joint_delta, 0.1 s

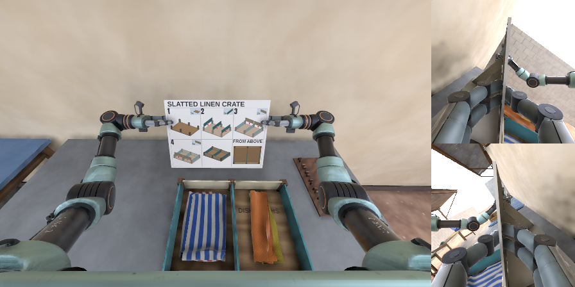R joints 41 23 59 109 -101 41, 597 -203 316, 0 100 0, 87 0 -50, 0, tips 0 -9 145, 12 4 146, -12 5 146. L joints 41 21 59 109 -101 41, 598 185 317, 0 -100 0, -87 0 50, 0, tips 0 7 144, 12 -6 146, -12 -7 146. Torso joints 722. Base. Head 0 48. Camera 134 -4 702, 67 0 -75, 0 -100 0

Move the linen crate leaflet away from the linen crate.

R499500504501501503501t500527483i500477487m500479488 L501502500500499502500t500474484i500522488m500521488 B484530500
